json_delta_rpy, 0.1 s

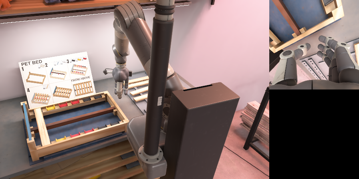R 553 71 116, -7 4 -100, 90 -43 -8, 24, tips 0 -24 175, 30 23 178, 0 23 178, -30 23 178. Base. Camera -590 444 919, 78 -32 -54, -36 -93 3

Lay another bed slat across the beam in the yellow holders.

{"arm": {"position": {"x": 5.0, "y": -24.2, "z": -1.8}, "rotation": {"roll": 0.1, "pitch": -0.4, "yaw": 3.2}}}
